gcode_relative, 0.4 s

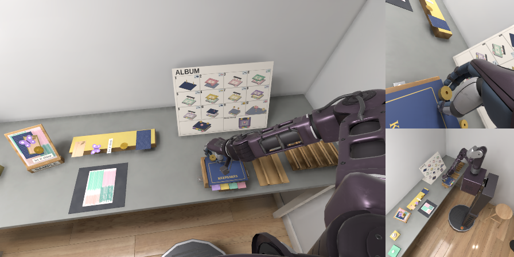R 425 -177 932, 0 -1 -100, 87 48 0, 28, tips 12 19 104, 20 60 105, 5 59 105, -8 34 55, -18 32 49. Base. Camera 121 -22 1576, 57 -14 -81, -24 -97 0

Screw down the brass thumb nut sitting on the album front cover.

G91 G1 X1.0 Y1.6 Z-0.1 A0.0 B-0.4 C48.0 S27.9
